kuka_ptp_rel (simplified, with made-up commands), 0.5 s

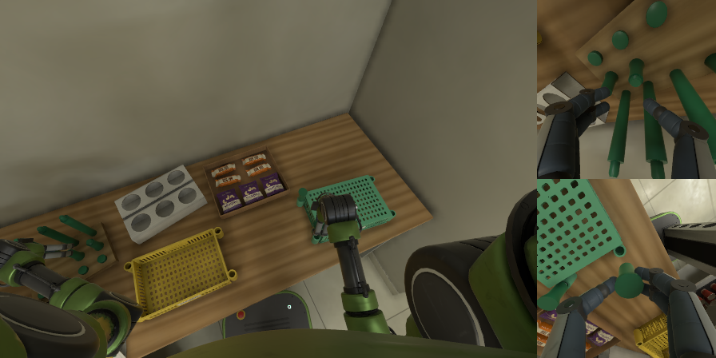R joints 0 -22 124 -6 -70 -163, 358 -220 167, -12 8 -99, -96 26 14, 20, tips 0 -18 144, 12 19 146, -12 19 146. L joints 59 14 80 2 -54 -151, 409 662 139, 32 -13 -94, 17 98 -8, 45, tips 0 32 145, 12 -31 146, -12 -31 147. Torso joints 783. Base. Camera 98 -8 973, 50 -7 -86, -14 -99 0

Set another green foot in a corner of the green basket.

R: PTP_REL {A1 0.71, A2 -0.49, A3 -2.34, A4 0.46, A5 3.41, A6 -0.88}
R: GRIP(4.7)
L: PTP_REL {A1 0.24, A2 0.24, A3 -3.51, A4 0.69, A5 3.88, A6 -0.64}
L: GRIP(45.7)
